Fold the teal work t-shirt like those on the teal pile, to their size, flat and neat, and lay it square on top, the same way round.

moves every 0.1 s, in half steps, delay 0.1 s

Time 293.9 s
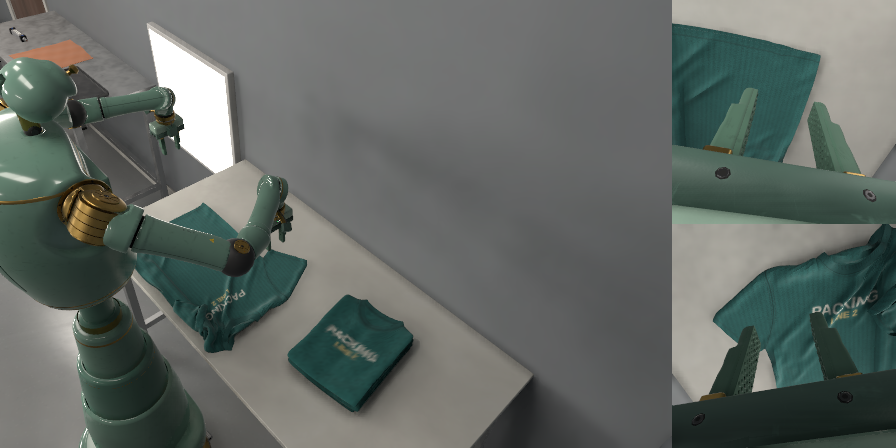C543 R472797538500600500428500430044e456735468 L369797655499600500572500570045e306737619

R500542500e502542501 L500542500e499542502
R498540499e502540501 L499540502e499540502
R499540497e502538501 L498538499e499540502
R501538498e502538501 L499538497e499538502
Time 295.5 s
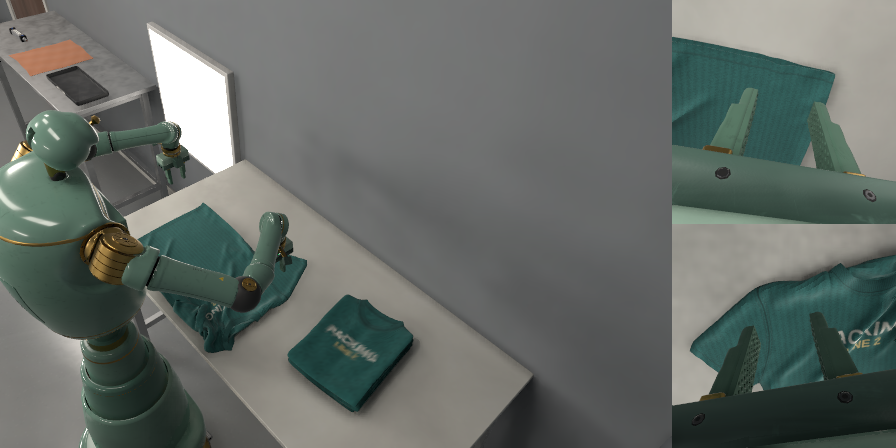C543 R472831538500600500428500430044e459768467 L369831655499600500572500570045e305771621

R498544499e506542500 L500542500e498542506
R498542499e507540498 L500542500e498542506
R498538499e507540498 L498538499e497540507
R500532500e509538499 L498534499e496538509
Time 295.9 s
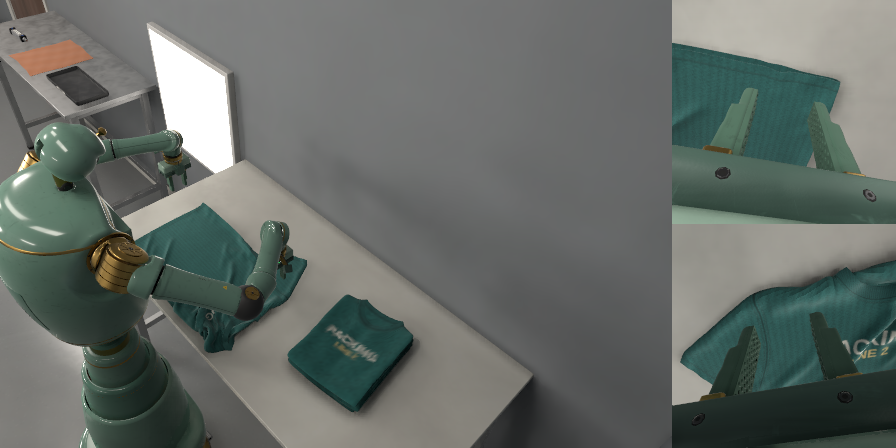C543 R472840538499600500428499430044e460777467 L369840655499600500572500570045e305779623

R500524500e510532497 L500524500e496532509
R500516500e507520498 L500516500e498520506
R500506500501500498500
hold
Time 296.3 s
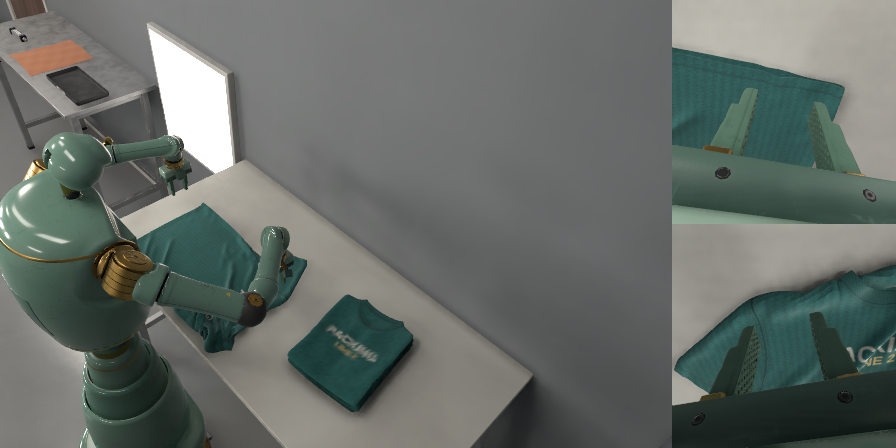C543 R472844538499600500428500430044e462783467 L369845655499600500572500570045e304786624

hold
hold
hold
L503506493
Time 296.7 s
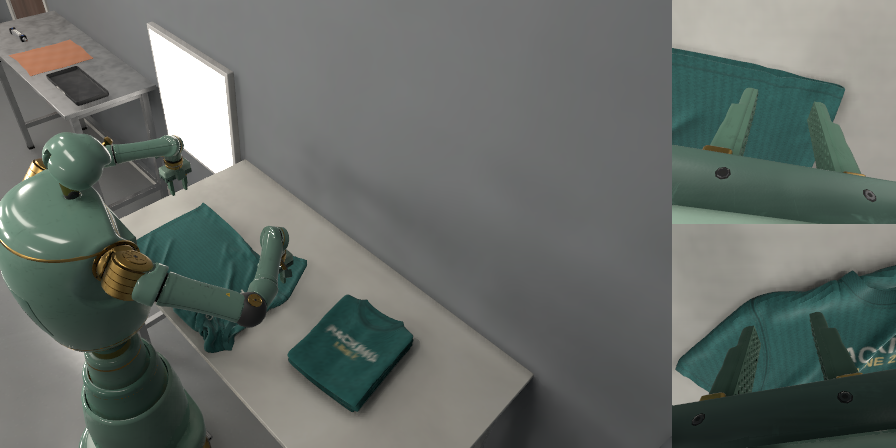C543 R472844538500600500428500430044e462783467 L369845655499600500572500570045e304786624

L503512486
L506520479
L509526478
L509530478
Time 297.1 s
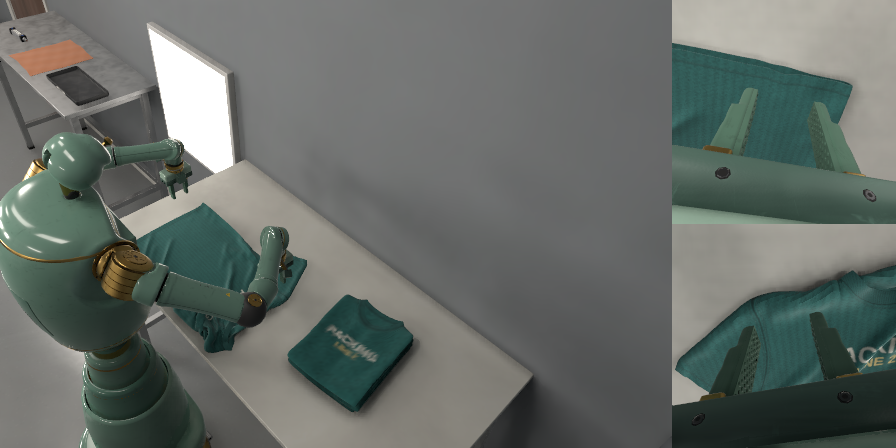C543 R472844538500600500428500430044e462783467 L370848652499600500572500570045e304787624

L509532478
L508534480
L507536481
L504536484
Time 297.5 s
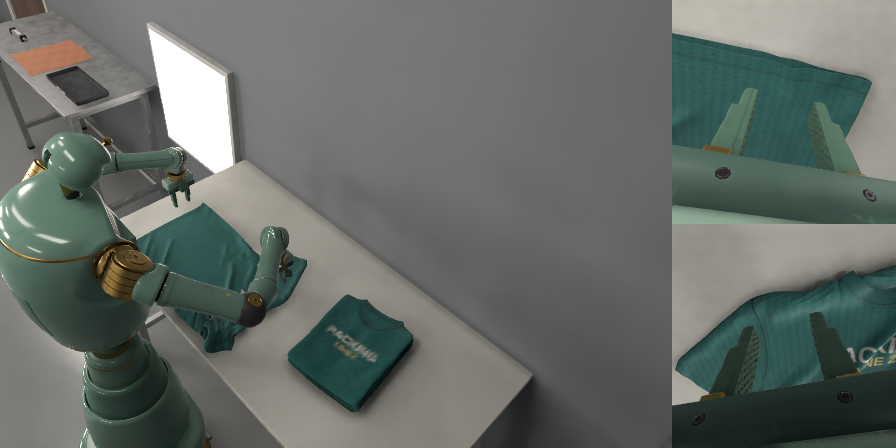C543 R472844538500600500428500430044e462783467 L372855648499600500572500570045e305791622

L502536490
L500538494501502498500
L501540496
L501538498
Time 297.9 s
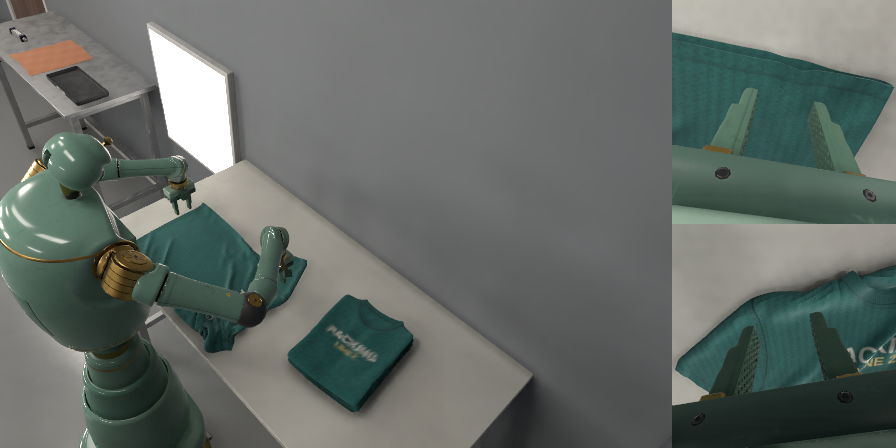C543 R472844538500600500428500430044e462783467 L372863646500600500572500569045e306794620

L498538499500500500500
L498530499
L500522500
L500512500
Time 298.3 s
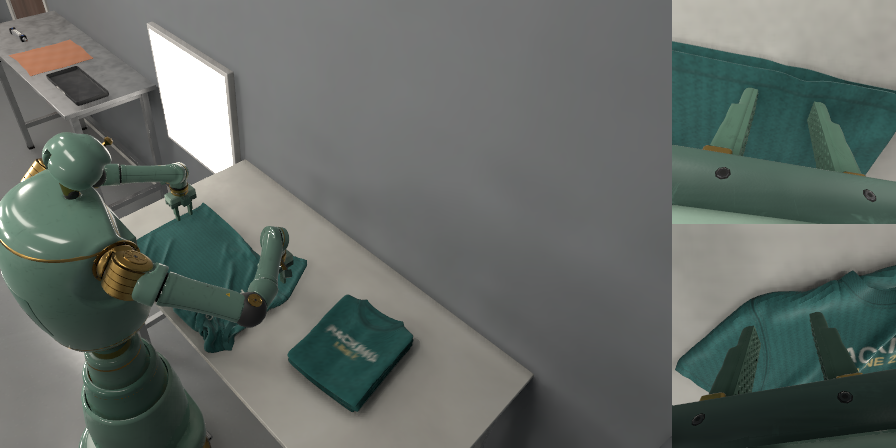C543 R472844538500600500428500430044e462784467 L372870646500600500572500569045e308797618

hold
L500500500500500500500
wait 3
L499502497
L499508497
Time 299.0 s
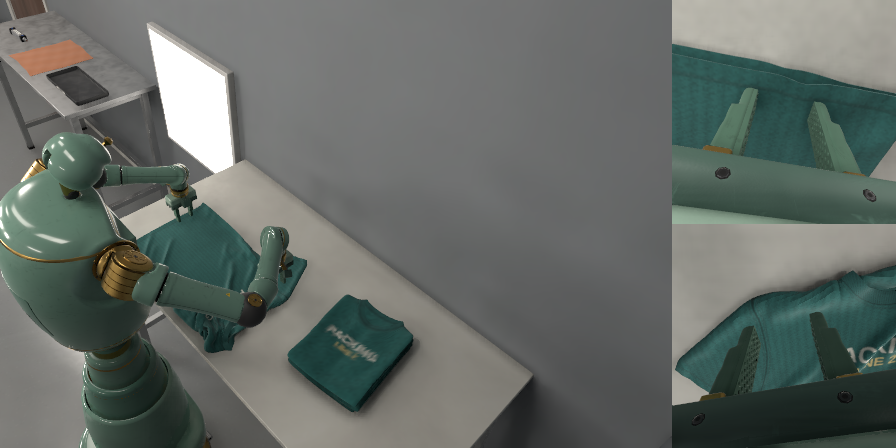C543 R472844538500600500428500430044e462783467 L372871646500600500572500569045e309798617

L500512500
L500512500
L500508500
L500500500
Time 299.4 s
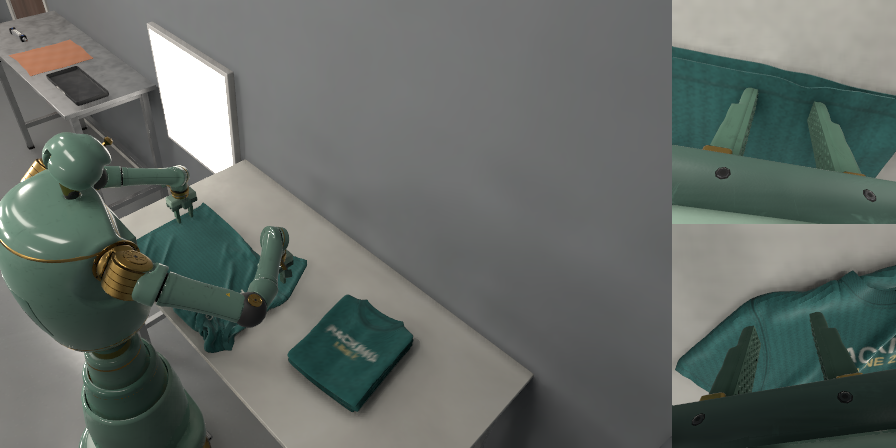C543 R472844538500600500428500430044e462783467 L373873646500600500572500569045e309798617

L498500499
L498500499
hold
hold
hold
